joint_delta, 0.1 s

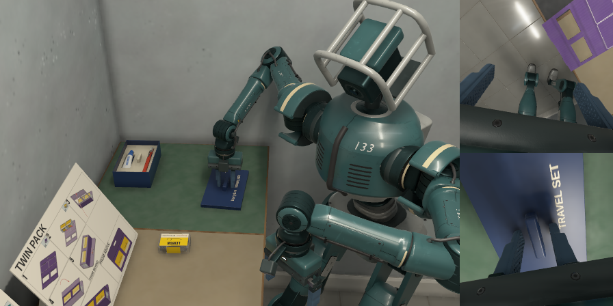R joints 77 124 -114 133 -110 60 150, 148 -458 27, 0 0 -100, -68 73 0, 36. L joints 100 41 -85 97 -81 100 -122, 467 178 257, 0 0 -100, 0 -100 0, 110. Torso joints 388. Base. Camera 1006 687 1061, -51 -67 -54, -79 62 -2

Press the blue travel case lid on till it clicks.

R500499500500500499500500 B500500500
